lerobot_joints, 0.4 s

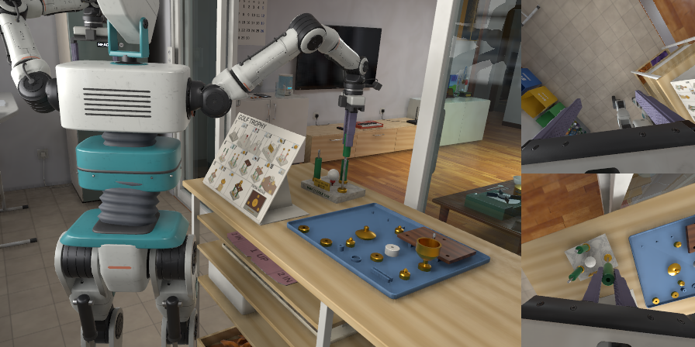R joints -1 130 -44 75 -35 69 45, 273 -686 212, 0 0 -100, -100 -6 0, 24. L joints 141 31 -123 77 -49 99 -144, 476 223 382, 0 0 -100, 0 -100 0, 128. Torso joints 390. Base. Camera -1176 -315 567, 95 -5 -32, -4 -100 5
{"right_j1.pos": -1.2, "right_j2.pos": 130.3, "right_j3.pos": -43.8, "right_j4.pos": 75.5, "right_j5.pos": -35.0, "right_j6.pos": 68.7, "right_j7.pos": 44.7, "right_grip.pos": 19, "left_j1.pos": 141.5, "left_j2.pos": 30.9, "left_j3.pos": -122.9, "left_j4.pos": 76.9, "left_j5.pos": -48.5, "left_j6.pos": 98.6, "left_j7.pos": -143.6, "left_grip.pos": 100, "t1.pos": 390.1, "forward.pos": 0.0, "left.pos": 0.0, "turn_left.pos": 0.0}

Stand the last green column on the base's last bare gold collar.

{"right_j1.pos": -1.6, "right_j2.pos": 130.0, "right_j3.pos": -43.7, "right_j4.pos": 76.0, "right_j5.pos": -35.3, "right_j6.pos": 67.8, "right_j7.pos": 45.1, "right_grip.pos": 14, "left_j1.pos": 141.5, "left_j2.pos": 30.9, "left_j3.pos": -122.9, "left_j4.pos": 76.9, "left_j5.pos": -48.5, "left_j6.pos": 98.6, "left_j7.pos": -143.6, "left_grip.pos": 100, "t1.pos": 390.1, "forward.pos": 0.1, "left.pos": 0.1, "turn_left.pos": 0.0}
